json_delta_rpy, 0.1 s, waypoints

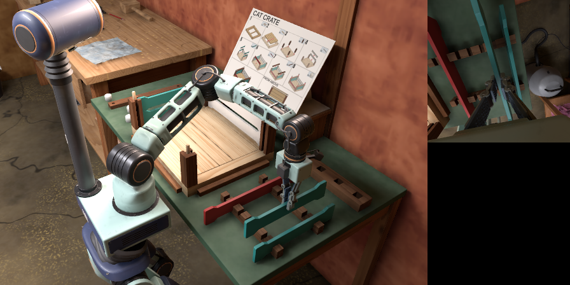R 428 -285 127, 1 -2 -100, -1 -100 2, 10. Base. Camera -268 -889 1001, 45 67 -58, 83 -56 0

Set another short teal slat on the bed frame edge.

{"arm": {"position": {"x": 3.4, "y": 60.9, "z": 70.7}, "rotation": {"roll": -0.4, "pitch": 0.0, "yaw": 0.1}, "grip": 0.00}, "base": {"forward": 0.0, "left": 0.2, "turn_left": 0.0}}
